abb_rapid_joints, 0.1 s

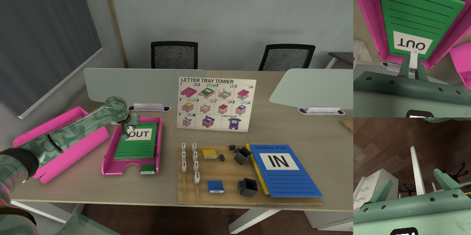R joints -45 -3 19 122 39 -59 -8, 169 -326 725, 41 0 -91, -2 100 -1, 110. L joints 28 51 -30 101 64 -93 76, 509 400 881, 40 15 -90, -35 94 0, 15. Torso joints 364. Base. Head 20 44. Camera 134 28 1404, 68 25 -69, 34 -94 0
T_ROB_R: MoveAbsJ [-45.1,-2.7,19.0,122.4,39.1,-58.8,-8.3], vmax, fine, tool0;
T_ROB_R: g_MoveTo 110.0;
T_ROB_L: MoveAbsJ [28.0,51.4,-29.5,100.7,63.9,-92.6,76.0], vmax, fine, tool0;
T_ROB_L: g_MoveTo 14.7;
Set_torso [363.7];
Set_base [0.0,0.0,0.0];
Set_head [20.0,44.0];

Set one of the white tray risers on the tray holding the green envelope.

T_ROB_L: MoveAbsJ [29.7,53.0,-27.6,91.2,65.2,-85.4,64.9], vmax, fine, tool0;
T_ROB_L: g_MoveTo 0.5;
Set_head [19.9,44.1];
